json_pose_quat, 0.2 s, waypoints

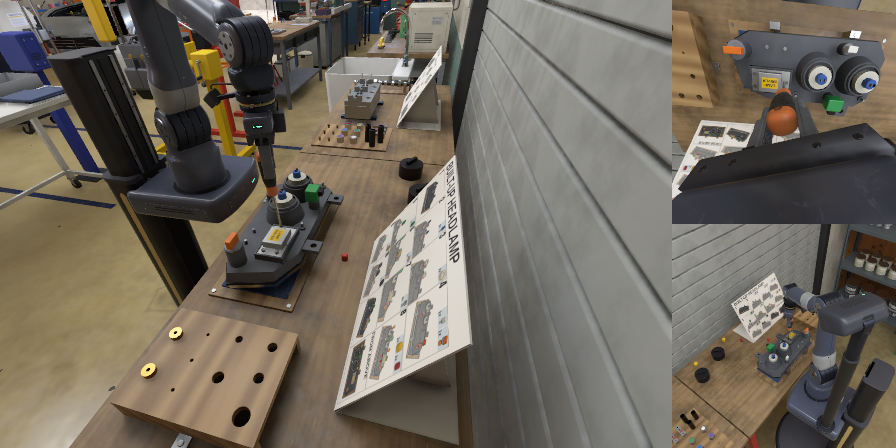R 378 -178 1111, 1 -1 -100, -35 94 -2, 32. Base. Camera 649 -701 1417, -20 76 -63, 97 23 -3
{"arm": {"position": [0.378, -0.178, 1.111], "rotation": [0.002, -0.176, 0.984, -0.007], "gripper": 0.032}, "base": [0.000, 0.000, 0.000]}

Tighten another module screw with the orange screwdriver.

{"arm": {"position": [0.377, -0.172, 1.109], "rotation": [0.000, 0.129, 0.992, 0.001], "gripper": 0.000}, "base": [0.000, 0.001, 0.000]}
